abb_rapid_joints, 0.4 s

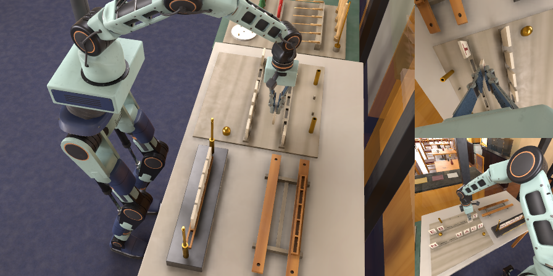R joints 16 50 36 92 -38 51 -54, 572 74 100, 2 -3 -100, -100 0 -2, 7. Torso joints 413. Base. Camera 565 -934 1145, -14 62 -77, 98 22 0
MoveAbsJ [16.2,49.6,36.4,91.9,-38.4,50.6,-54.3], vmax, fine, tool0;
g_MoveTo 6.9;
Set_torso [413.4];
Set_base [0.0,0.0,0.0];

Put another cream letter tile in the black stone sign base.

MoveAbsJ [29.7,44.0,37.2,101.6,-37.6,44.9,-63.7], vmax, fine, tool0;
g_MoveTo 0.1;
